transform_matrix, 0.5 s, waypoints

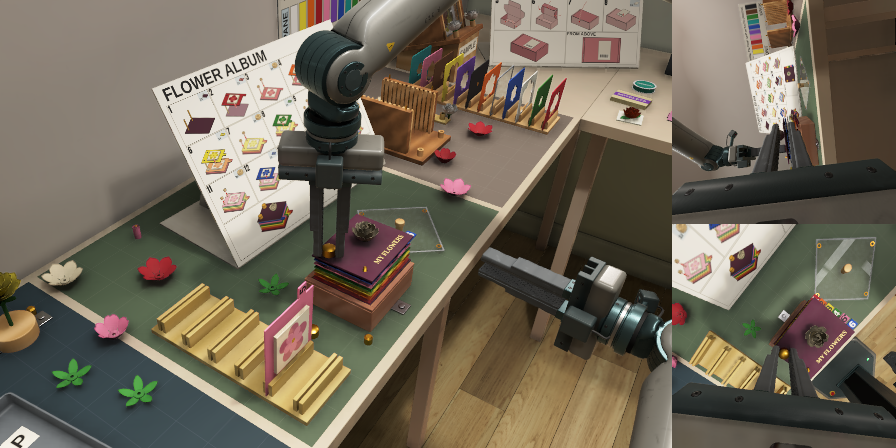R 624 -23 104, 0 0 -100, -86 -50 0, 19. L 430 -147 79, 100 -9 0, 0 0 -100, 16. Base. Camera 258 531 631, 44 -68 -59, -83 -56 2
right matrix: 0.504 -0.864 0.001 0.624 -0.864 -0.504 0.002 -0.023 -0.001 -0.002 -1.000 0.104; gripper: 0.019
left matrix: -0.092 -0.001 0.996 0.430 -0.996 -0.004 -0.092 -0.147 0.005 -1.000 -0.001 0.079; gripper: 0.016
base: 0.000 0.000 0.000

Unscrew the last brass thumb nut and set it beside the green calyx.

right matrix: 0.988 0.157 0.004 0.624 0.157 -0.988 0.000 -0.023 0.004 0.001 -1.000 0.104; gripper: 0.014
left matrix: -0.092 -0.001 0.996 0.430 -0.996 -0.004 -0.092 -0.147 0.004 -1.000 -0.001 0.079
